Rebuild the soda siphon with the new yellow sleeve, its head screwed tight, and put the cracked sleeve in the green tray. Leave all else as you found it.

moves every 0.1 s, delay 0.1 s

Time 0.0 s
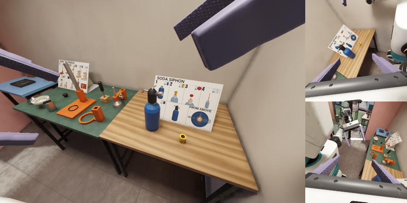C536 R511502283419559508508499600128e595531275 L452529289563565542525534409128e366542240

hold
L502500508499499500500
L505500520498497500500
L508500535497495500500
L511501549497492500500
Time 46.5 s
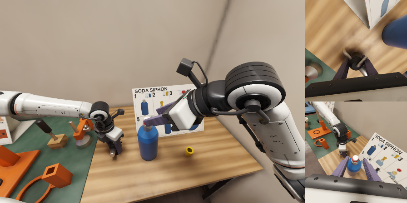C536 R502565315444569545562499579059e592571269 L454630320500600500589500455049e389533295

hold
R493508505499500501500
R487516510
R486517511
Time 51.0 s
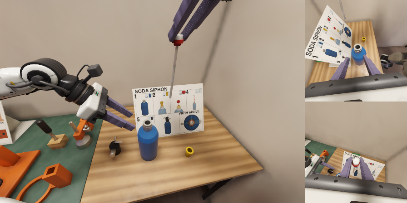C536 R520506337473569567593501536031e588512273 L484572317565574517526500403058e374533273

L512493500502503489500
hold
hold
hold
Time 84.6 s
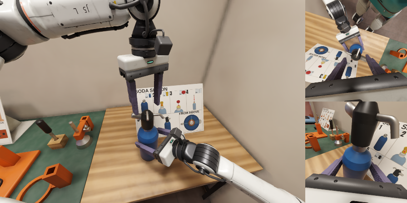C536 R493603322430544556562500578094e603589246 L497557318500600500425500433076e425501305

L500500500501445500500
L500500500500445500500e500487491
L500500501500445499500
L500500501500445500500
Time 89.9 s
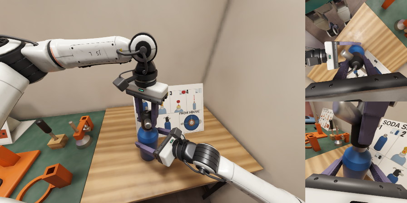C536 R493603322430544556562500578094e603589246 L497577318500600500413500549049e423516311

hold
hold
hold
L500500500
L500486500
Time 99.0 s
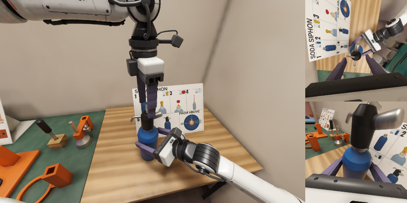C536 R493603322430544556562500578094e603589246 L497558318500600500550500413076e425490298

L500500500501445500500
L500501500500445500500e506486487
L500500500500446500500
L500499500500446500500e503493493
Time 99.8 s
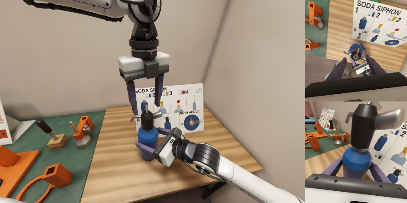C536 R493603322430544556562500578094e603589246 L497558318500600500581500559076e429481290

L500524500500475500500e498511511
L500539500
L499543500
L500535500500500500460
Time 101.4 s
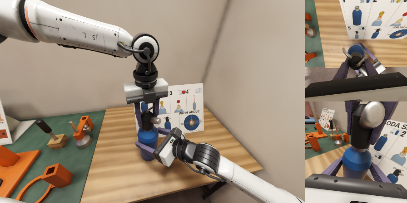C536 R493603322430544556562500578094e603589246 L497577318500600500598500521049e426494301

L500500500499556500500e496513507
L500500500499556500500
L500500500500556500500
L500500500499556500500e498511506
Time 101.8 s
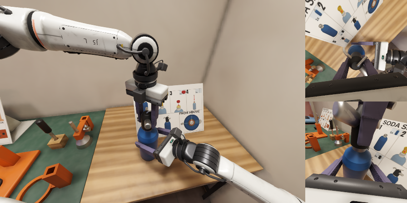C536 R493603322430544556562500578094e603589246 L497577318500600500580500440049e424500304

L500500500499556500500
L500500500500556500500
L500500500499556500500
L501500500499555500500e500509504
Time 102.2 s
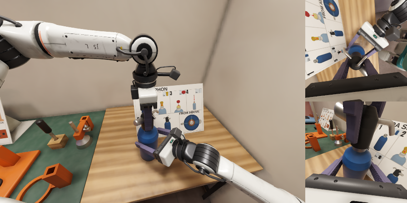C536 R493603322430544556562500578094e603589246 L497577318500600501507501400049e423506307

L500500500500555500500
L500500500500556500500
L500500500499556500500
L500500499500556500500e501507503
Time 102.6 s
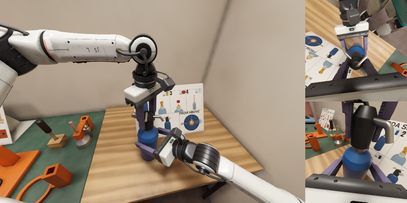C536 R493603322430544556562500578094e603589246 L497577318500600500430500429049e423511309

L500500499500556500500
L500500500500549501500
L500500500500530501500
L500500500500515500500
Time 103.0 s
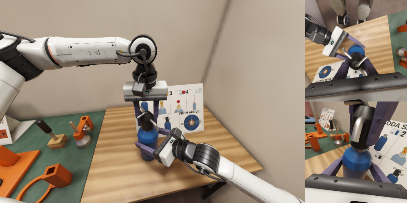C536 R493603322430544556563500578094e603589246 L497578318500600500400500502049e423515310

L500500499500511500500
L500500499500510501500
L500500500500510501500
L500500500500510500500
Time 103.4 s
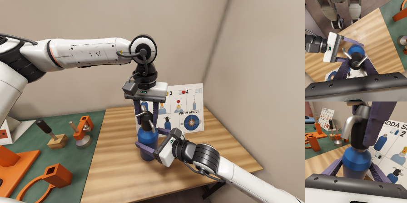C536 R493603322430544557563500578094e603589246 L497578318500600500402500520049e423516311

L500500500500510500500
L500500500500509501500
hold
L499500499500503500500
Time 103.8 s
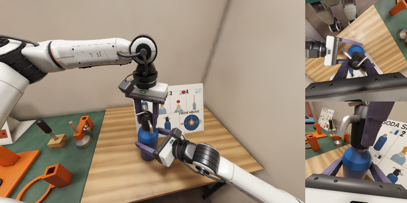C536 R493603322430544557563500577094e603589246 L497578318500600500405500532049e423516311

hold
hold
L500500500
L500500500500503501500
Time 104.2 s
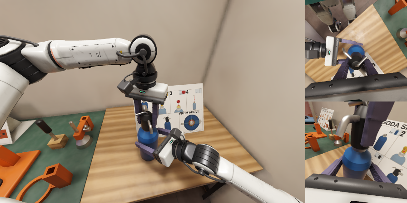C536 R493603322430544557563500577094e603590246 L497578318500600500406500533049e423517311

L500500500500506501500
L499499500500509500500e500497499
L499499500500510500500
L499500500500510500500
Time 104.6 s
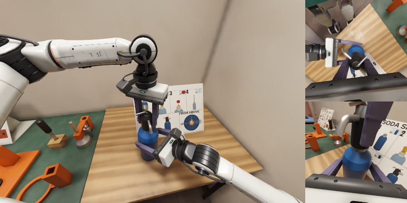C536 R493603322431544557564500577093e603590246 L497578318500600500408500540049e423516311

L500499500500510500500
L501499500500509500500
L501499499500507500500
L501500499500506500500
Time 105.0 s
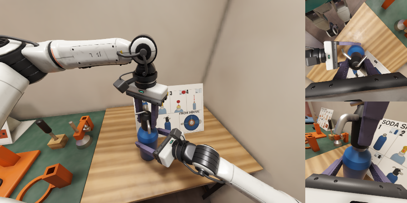C536 R493603322431544558564500577092e603590245 L497578318500600500413500550050e423516311

L501500500500505500500
L501500500500504500500
L501500500500504500500
L501500500500506500500
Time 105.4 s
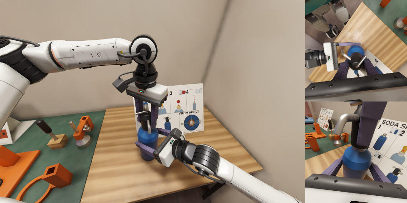C536 R493604322431544557564500577092e603590245 L497578318500600500415500553050e423517311

L501500500500507500500
L501500500500509500500
L501500500500510500500
L501500501500509500500
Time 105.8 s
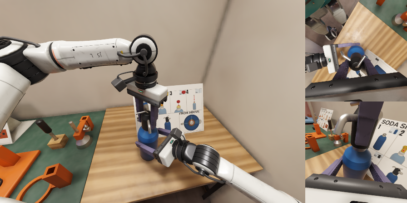C536 R493603322431544558564501577092e603590245 L497578318500600500421500561050e423517311

L501500501500508500500
L501500500500507500500
R500500500500500500500 L500500500500499500500
hold
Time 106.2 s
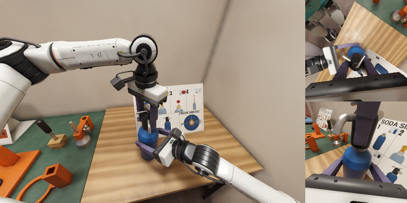C536 R493603322432544559565501576093e602590245 L497578318500600500424499565050e423517311

hold
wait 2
R500500500500500500536 L500500500500499500534
hold
hold
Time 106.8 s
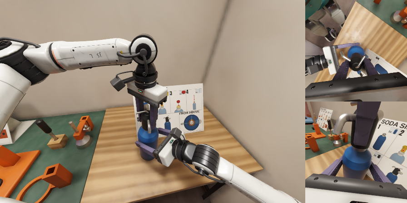C536 R493603322431544558565501576093e602590245 L497578318500600501423499563050e423517311

hold
R501500500
hold
hold
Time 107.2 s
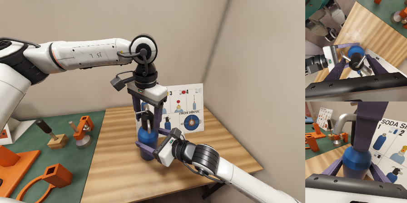C536 R493604322431544558565501576093e602590245 L497578318500600500422499563084e423517311

hold
hold
hold
R503498497 L500495500
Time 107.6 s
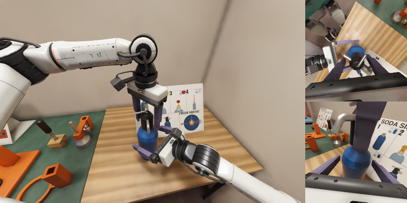C536 R493604322431544558565501576128e603590245 L497578318500600500422499563084e423517311

R510493491 L500483500
R518488484 L500469500
R526484478 L501457500
R532483475499499499500 L495452501502498498500
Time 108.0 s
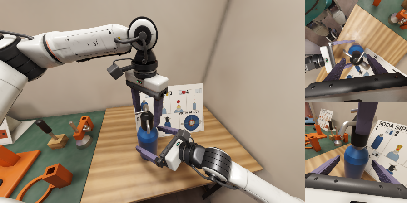C536 R499600317431544558565501576128e607589242 L497568318500600500422500563084e424514310

R539487475496497495500e539464481 L483453504507493495500e478480485
R541492478494496493500e538456482 L468462508511490492500e460487479
R540497483494497494500 L455477510512488492500e447502476
R534501489496499495500 L446491511511487493500e444513473
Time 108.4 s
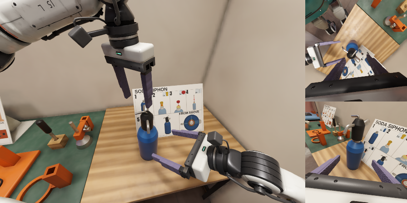C536 R516595307433552553562501578128e622575233 L487549321508599513416500554084e414507304

R525502494497500496500 L444499511509488495500e446519471
R515501496 L445503511508489497500
R507501499499500499500 L449506510506489498500
R502501500 L457507507503491499500
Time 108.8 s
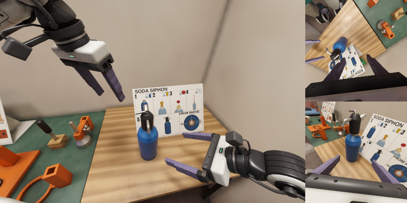C536 R526596304435557551562501578128e629567225 L460550326512595530407500536084e387518288

L469506505501493500500
L481503503
L492501501500498501500
hold
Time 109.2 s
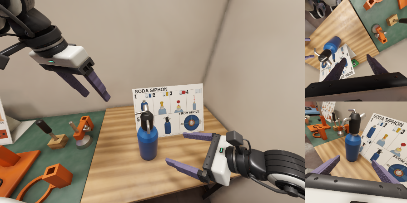C536 R526596304435557551562501578128e629566225 L451551327510594532404501530084e382522283

hold
hold
hold
hold
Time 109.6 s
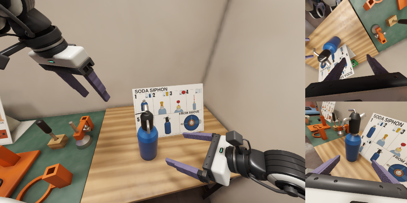C536 R526596304435557551562501578128e629566225 L451551327510594532404500529084e382522283

hold
hold
hold
hold
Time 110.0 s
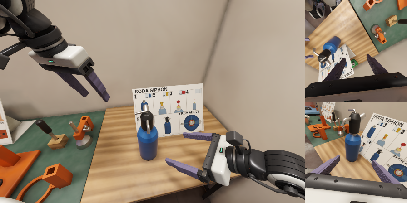C536 R526596304435557551562501578128e629566225 L451551327510594532404500529084e382522283

hold
hold
hold
hold
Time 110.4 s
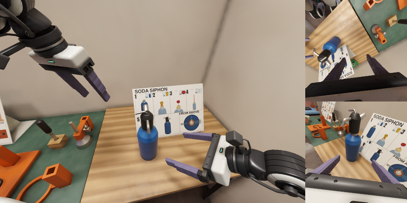C536 R526596304435557551562501578128e629567225 L451551327510594532404500529084e382522283

done
